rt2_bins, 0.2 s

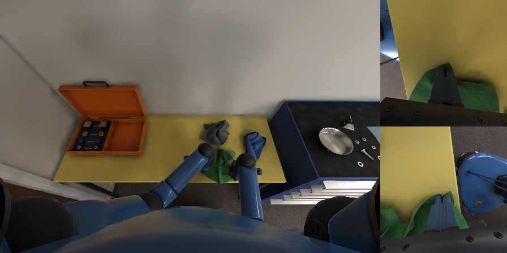R 337 -239 14, 0 0 -100, -100 0 0, 2. L 386 -71 14, 0 -1 -100, 98 -18 0, 2. Base. Head 0 57. Camera 99 0 887, 54 0 -84, 0 -100 0

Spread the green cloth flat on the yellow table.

0 128 128 128 128 128 128 255 128 128 128 128 128 128 255 128 128 128 128 128
